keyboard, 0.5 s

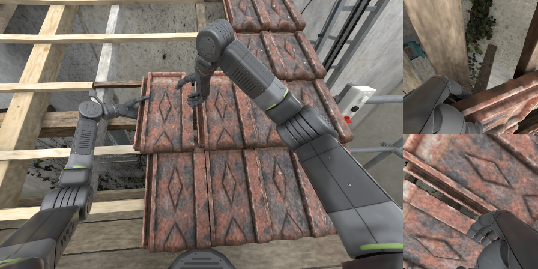R -63 223 480, -80 52 28, 59 74 32, 50, tips 15 15 124, 21 79 125, 4 79 125, -13 80 122, -27 82 109. L -254 307 577, 83 -29 48, -2 -87 -49, 25, tips 15 -29 127, 21 -69 128, 4 -69 128, -14 -67 122, -27 -66 109. Base. Head 0 40. Camera 1398, 0 67 74, 100 0 0

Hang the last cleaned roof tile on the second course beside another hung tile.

R> d23 f12 s17 i7 q12 l12 x1 L> d32 f1 w2 x15 B 0 0 -0.1
